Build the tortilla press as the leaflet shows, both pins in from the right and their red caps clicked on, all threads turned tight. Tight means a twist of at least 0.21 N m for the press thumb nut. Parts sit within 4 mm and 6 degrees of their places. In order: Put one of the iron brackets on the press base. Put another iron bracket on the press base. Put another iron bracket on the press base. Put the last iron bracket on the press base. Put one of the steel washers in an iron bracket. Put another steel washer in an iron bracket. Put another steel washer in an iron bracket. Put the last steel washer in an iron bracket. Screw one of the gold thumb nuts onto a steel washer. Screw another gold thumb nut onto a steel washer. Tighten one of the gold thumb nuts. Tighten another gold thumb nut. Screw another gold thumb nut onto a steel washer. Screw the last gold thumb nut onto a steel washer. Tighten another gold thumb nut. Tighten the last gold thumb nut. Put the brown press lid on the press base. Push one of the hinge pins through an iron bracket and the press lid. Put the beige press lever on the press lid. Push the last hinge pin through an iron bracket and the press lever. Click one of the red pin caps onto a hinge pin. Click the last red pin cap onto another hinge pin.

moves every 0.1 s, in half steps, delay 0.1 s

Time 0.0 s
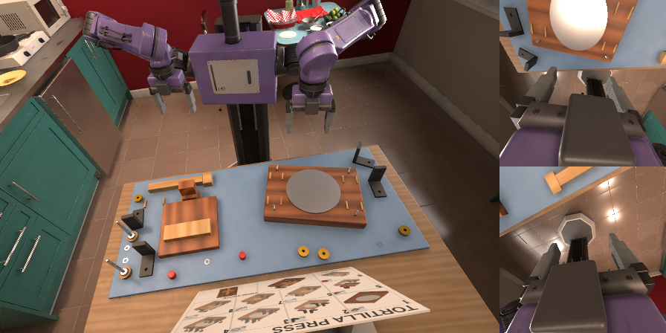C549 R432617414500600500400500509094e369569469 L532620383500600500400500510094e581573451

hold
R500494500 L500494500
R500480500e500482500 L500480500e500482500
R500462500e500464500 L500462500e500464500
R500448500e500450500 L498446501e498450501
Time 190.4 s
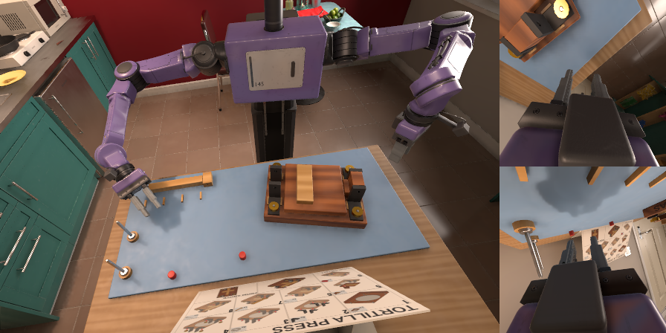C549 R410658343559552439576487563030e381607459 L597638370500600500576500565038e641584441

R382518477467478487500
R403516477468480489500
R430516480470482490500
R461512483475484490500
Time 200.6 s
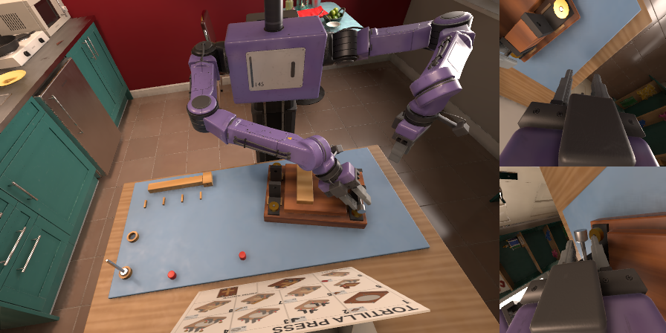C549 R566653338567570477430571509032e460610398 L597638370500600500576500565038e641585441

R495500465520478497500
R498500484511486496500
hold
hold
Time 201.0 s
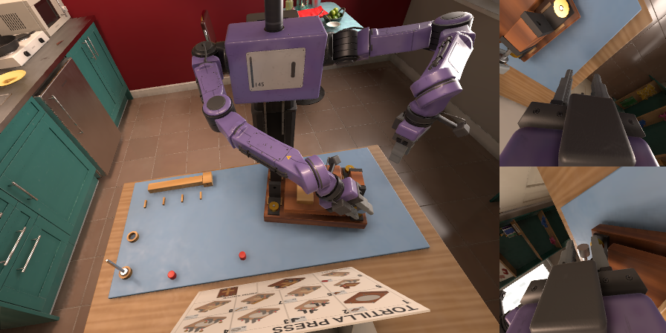C549 R566653334571570491431571509032e469611399 L597638370500600500576500565038e641584441

hold
hold
R500500500498500501468
R500500500
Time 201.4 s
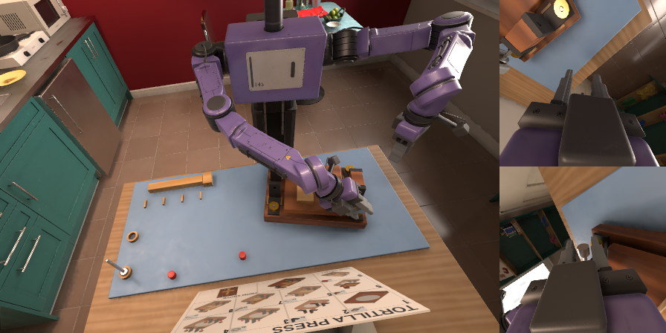C549 R566653334571570491430571509030e469611399 L597638370500600500576500565038e641585441

R500500500500500500500
hold
hold
hold
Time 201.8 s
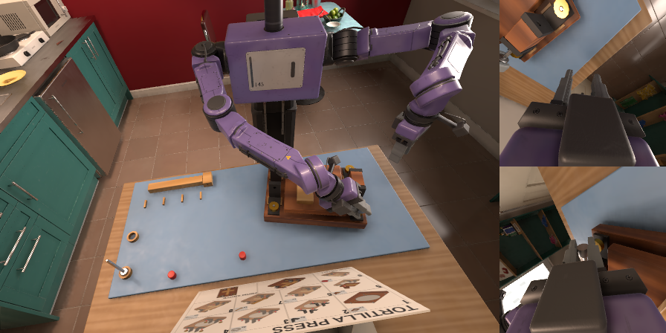C549 R566653334571570491430571509021e469611399 L597638370500600500576500565038e641585441

R499498503
R500498506498502501500
R502496510
R503496514
R503498514
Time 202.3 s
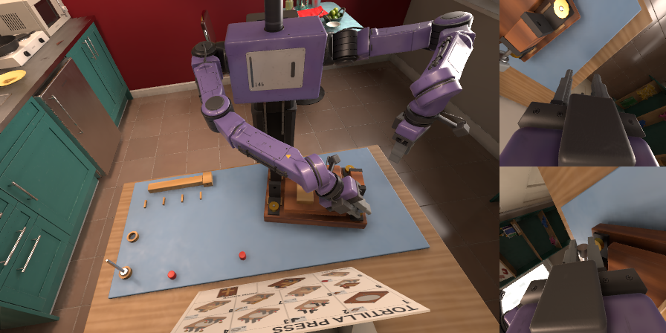C549 R566653335570570490430571509021e467611399 L597638370500600500576500565038e641585441

R503498514
R501500515
R501500513
R501500513
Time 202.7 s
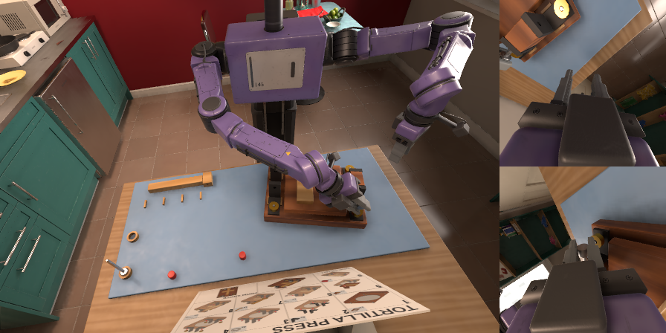C549 R567653337570570490430571509021e464611398 L597638370500600500576500565038e641585441

R501498513
R503498514
R503498514
R501498515
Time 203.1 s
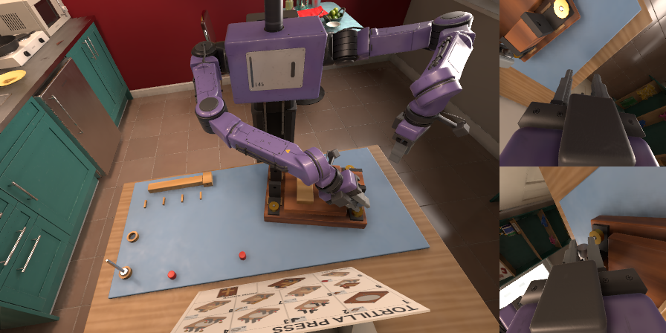C549 R567653340570570490430571509021e463611398 L597638370500600500576500565038e641585441

R501500515
R501500513
R502500512
R502500512
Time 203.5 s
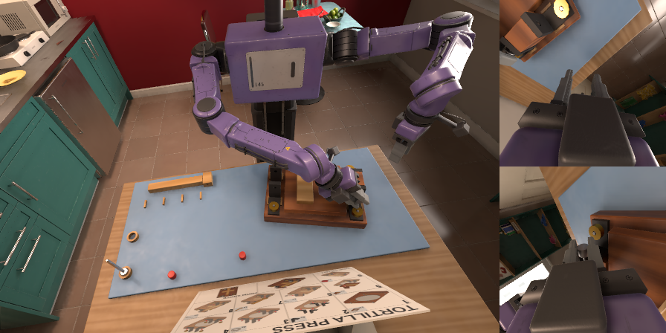C549 R567653342570570490430571509021e461612398 L597638370500600500576500565038e641584441

R501500515
R501500515
R501500515
R502500512
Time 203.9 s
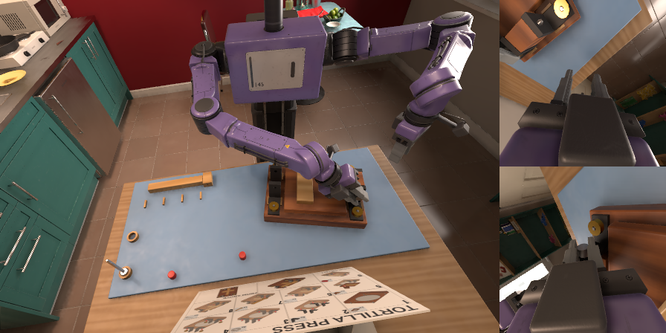C549 R567653344571570490430571509021e459611398 L597638370500600500576500565038e641585441

R501500508
hold
hold
R499498503500500500500
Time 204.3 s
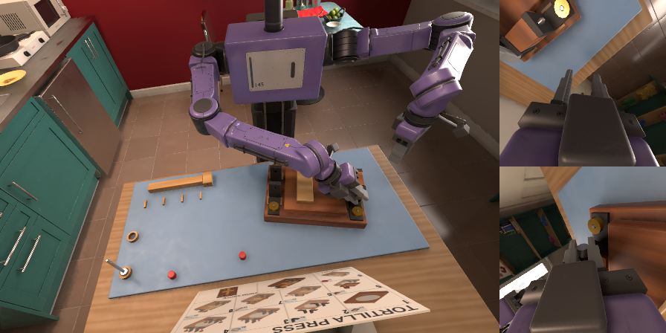C549 R567653345571570489430571509021e459611398 L597638370500600500576500565038e641585441

hold
hold
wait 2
R500500500500500500500
hold
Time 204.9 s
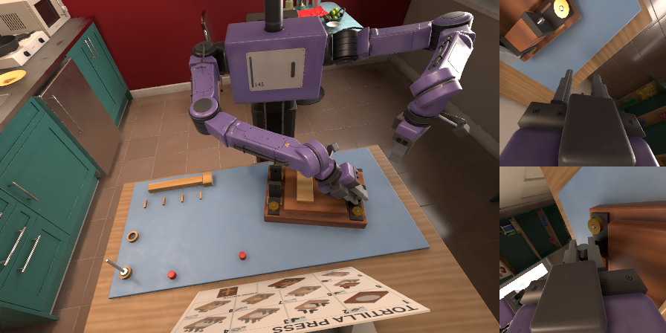C549 R567653345570570489430571509021e459611398 L597638370500600500576500565038e641585441

hold
hold
R498500501500500500511
hold
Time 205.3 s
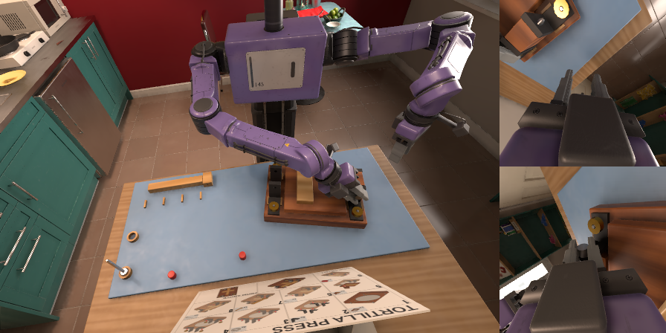C549 R567653345570570489430571509032e459611398 L597638370500600500576500565038e641585441

R500498500
R500498500
hold
hold
R479478508503502503500
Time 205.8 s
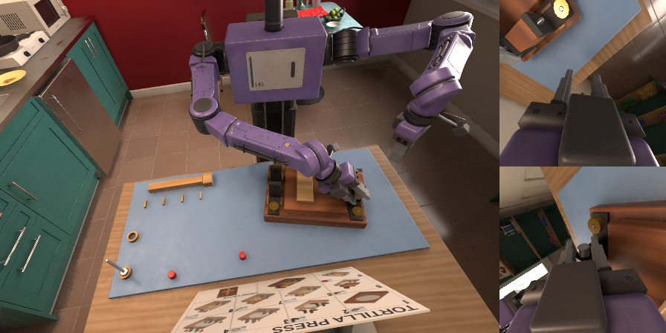C549 R567653345570570489430571509032e459611398 L597638370500600500576500565038e641585441

R456456515507508506514
R418444521512522510500
R387448528516534515500
R364460531520538518500
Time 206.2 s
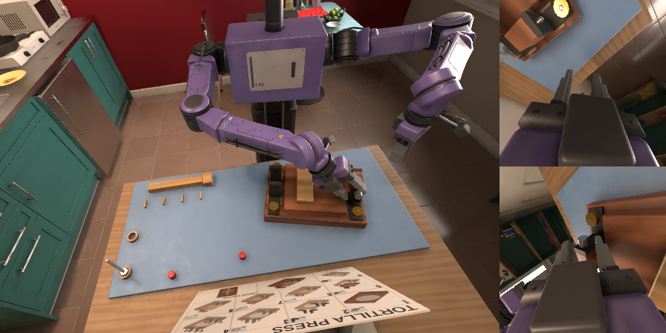C549 R560647347567573487429568515046e451606397 L597638370500600500576500565038e641585441

R357472534520536518500
R355484534520534518500
R355490534518534519500
R353496535517532517500
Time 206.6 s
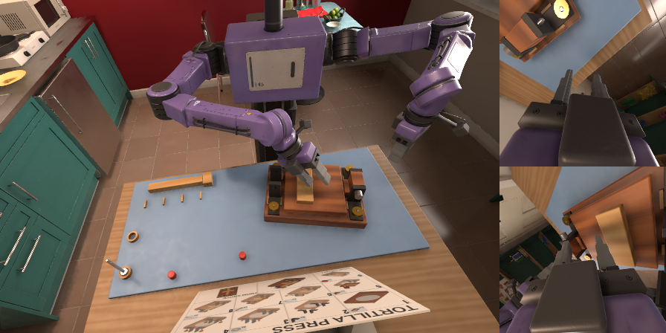C549 R531640353554582481429556543046e424595403 L597638370500600500576500565038e641585441

R352498538517532517500
R352502538517530517500
R353504537517530517500
R353506537517530517500e418498572
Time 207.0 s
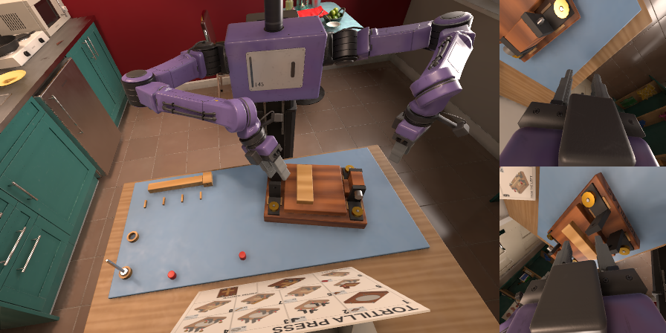C549 R504640360541589480435544562046e406591414 L597638370500600500576500565038e641585441

R353510537517530517500
R352514539516532515500
R352516538516532515500
R352520539517532517500
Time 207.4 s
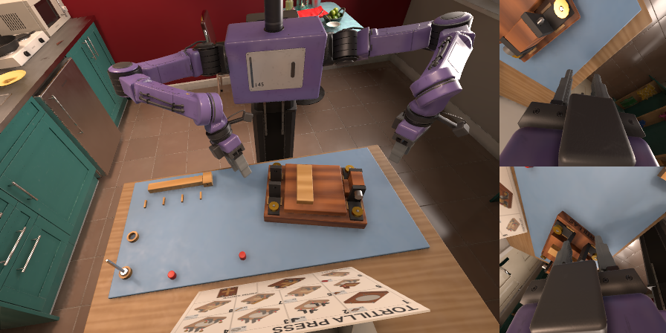C549 R476642367529594482445531578046e392592430 L597638370500600500576500565038e641585441

R354522539518532519500
R356530538520532518500
R358536537520534518500
R361550538520536518500
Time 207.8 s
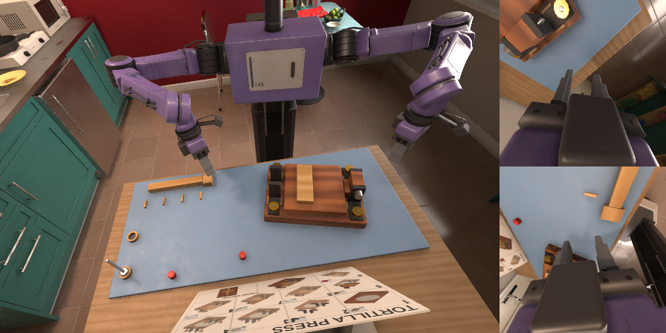C549 R449646374516598488460517590046e384595445 L597638370500600500576500565038e641585441

R371560537519538521500
R402570529518534519500
R439568519515530516500
R471554509511518511500
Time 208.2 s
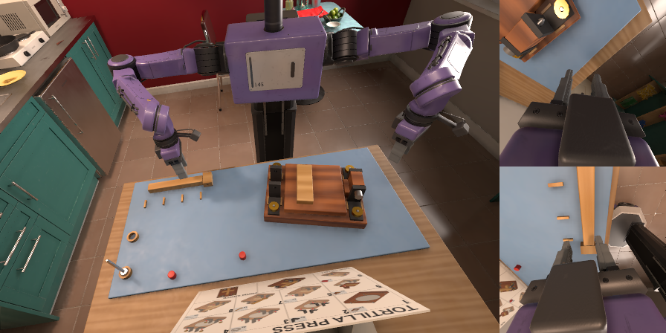C549 R428657380503600497481504598046e382599453 L596638370500600500576500565038e641585441

R488534502
R498518501
hold
hold
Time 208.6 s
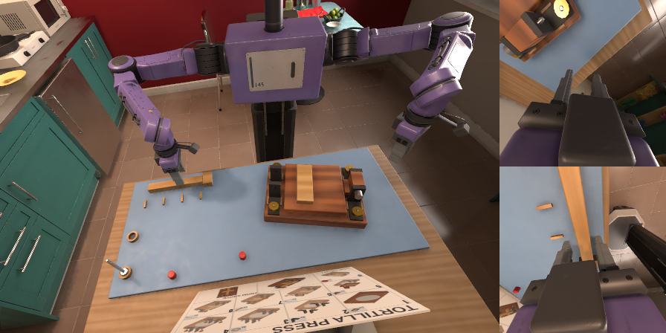C549 R426663381500600501486499599046e382599452 L597638370500600500576500565038e641585441

hold
hold
R500516500
R501532502499502498500
R501546502
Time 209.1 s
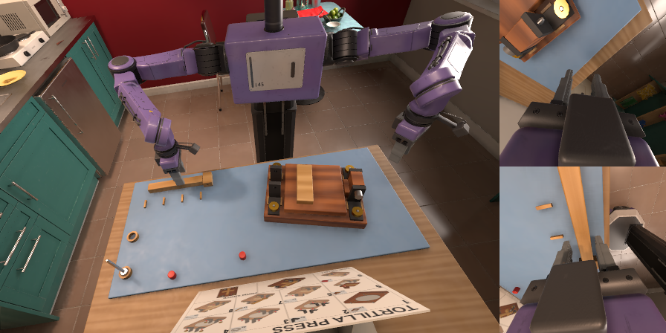C549 R426664381500600500486500599046e382599452 L597638370500600500576500565038e641585441

R501546502
R500534500
R500520500
R500508500
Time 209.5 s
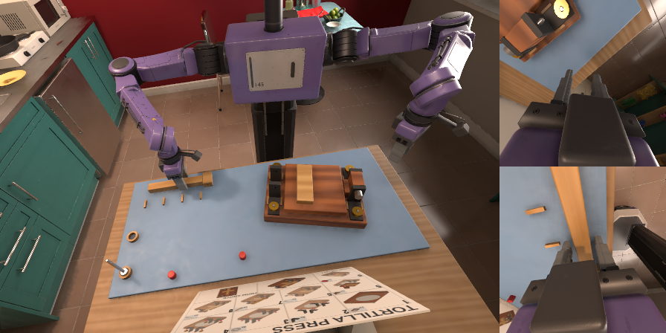C549 R426672381500600500487500599046e382600451 L597638370500600500576500565038e641585441

hold
hold
R500500500500500500460
R500500500500500500460
